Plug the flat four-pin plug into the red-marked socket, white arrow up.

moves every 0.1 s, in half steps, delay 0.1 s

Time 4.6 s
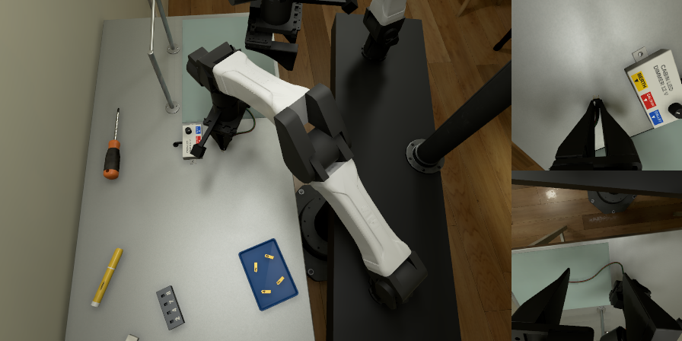C567 R520640380502600500491501400075 L482685345502600501408502539009

L493500506504528501500
hold
hold
hold
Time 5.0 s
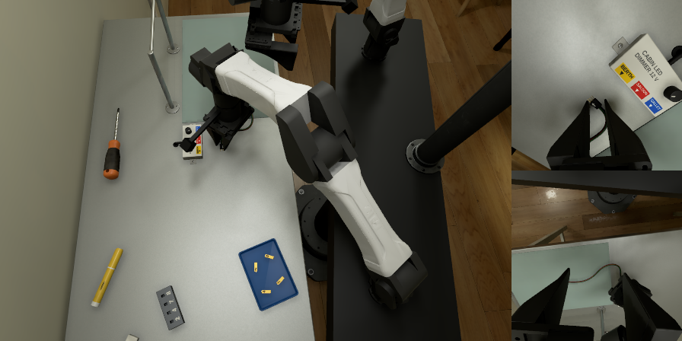C567 R520640380502600500491501400075 L481685346502600501416501554022

hold
R500500500500500500495 L503472486502492501500
R497502497499496502485 L508446464500482500500
R478518480500474506500 L512432438502468501500
R455538463500450515490 L512432415502456501500
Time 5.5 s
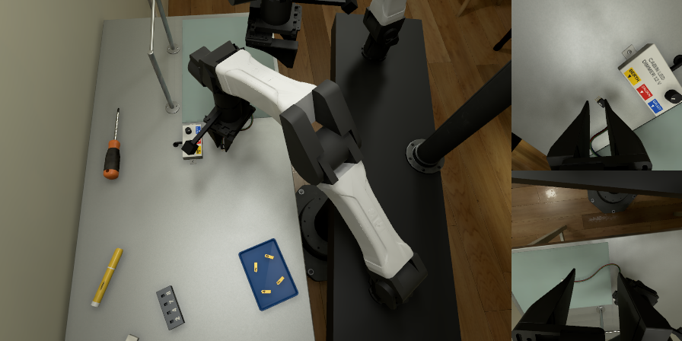C567 R519640379501600500494500400060 L482679341502600501412502547022

R436564440496422520500 L516440394501448498500
R426580427490402524490 L518450389501446498500
R420588425486392525500 L522458384498444499500
R418588424481388525492 L524460380498442499500
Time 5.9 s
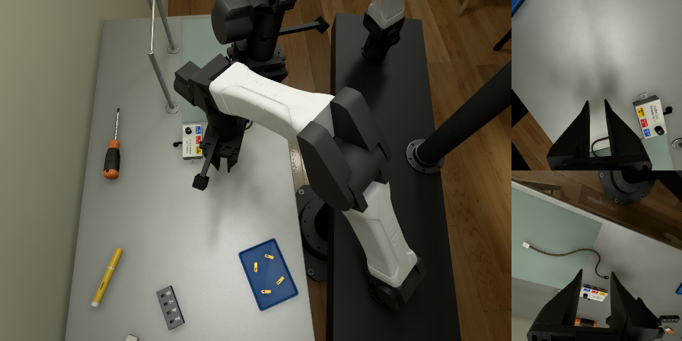C567 R506653368488599493548499412040 L485668320502600502401502514022

R413586427478388523500 L525462378500440500500
R413584431474390518500 L523462376502438501500
R428580437472396510500 L521466381501440498500
R439572448474406505500 L521472392501446498500
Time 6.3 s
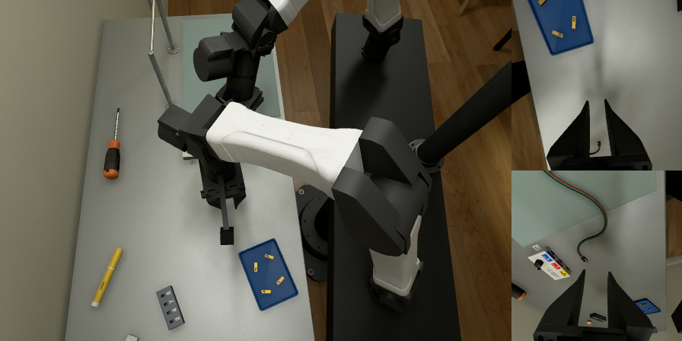C567 R490669354490594467595499470032 L489661295502600502404502472022

R455556463480428503500 L518480417500458500500
R468538477485452500500 L514484443500472500500
R485522490492474499500 L508490469501484498500
hold
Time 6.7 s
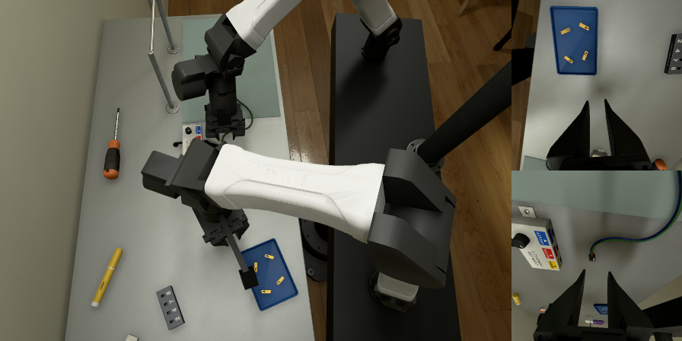C567 R482678347507589455599500515032 L492658280502600502414503448022

R498506499498498499500
hold
R500506500501498498496
R495514502503492497500
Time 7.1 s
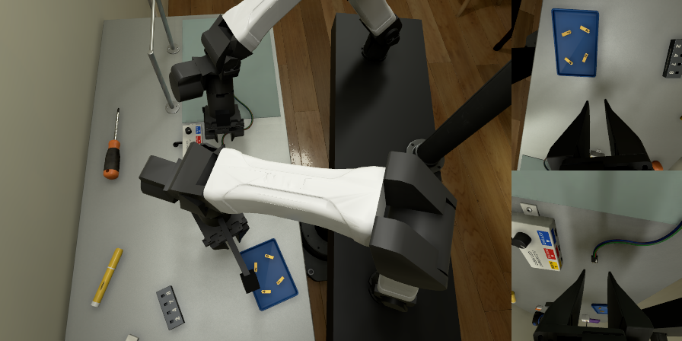C567 R482679346508588454599500517031 L492658280502600502415503447022

R488522508508486497497
R488526504507488498500
R488524504504494500500
R494518500
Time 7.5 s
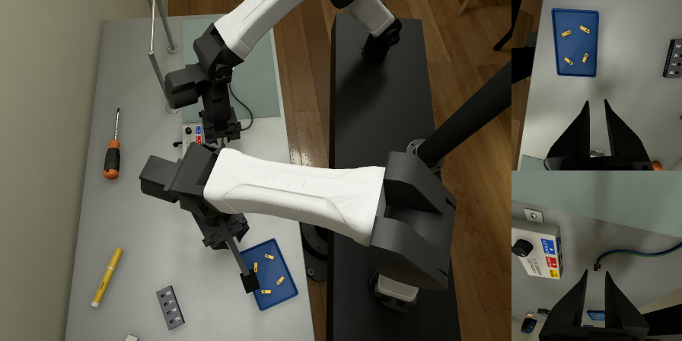C567 R480683347512590458597498524025 L492658280502600502415503447022

R494514500500498500500
hold
hold
hold
